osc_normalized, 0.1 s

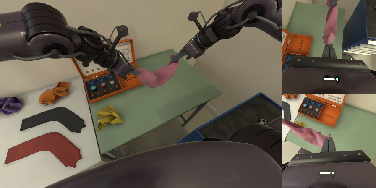R 493 -294 327, 44 38 -81, 62 -78 -3, 3. L 448 -94 332, 16 -65 -74, -97 -23 -1, 2. Base. Head -16 54. Camera 125 -22 640, 56 -16 -81, -27 -96 0

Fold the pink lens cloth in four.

[-0.006, 0.012, -0.056, 0.039, -0.031, 0.043, 1.00, 0.016, 0.026, 0.042, 0.104, 0.020, -0.011, 1.00, 0.000, 0.000, 0.000, 0.000, 0.000]
